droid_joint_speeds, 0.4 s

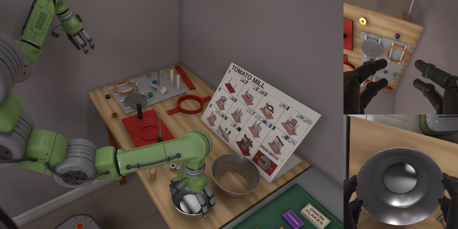R joints 37 -11 45 64 138 121 12, 402 -438 50, 0 0 -100, 0 100 0, 126, tips 18 -73 146, 18 69 147, -18 69 147, -18 -72 146. L joints 16 -13 73 72 121 153 12, 522 301 303, 31 0 -95, 0 100 0, 44, tips 18 30 147, 18 -30 146, -18 -30 146, -18 30 146. Torso joints 843. Base. Camera 36 -700 794, 55 52 -65, 69 -73 0

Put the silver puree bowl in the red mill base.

[0.00, -0.01, 0.03, 0.01, -0.02, 0.03, -0.02, 0.15, 0.000, 0.021, 0.005, 0.000, -0.033, 0.002, 0.000, -0.033, 0.002, 0.000, 0.036, 0.002, 0.00, 0.00, 0.00, 0.00, 0.00, 0.00, 0.00, 0.65, 0.000, 0.000, 0.000, 0.000, 0.000, 0.000, 0.000, 0.000, 0.000, 0.000, 0.000, 0.000, 0.000, 0.000, 0.000, 0.000]
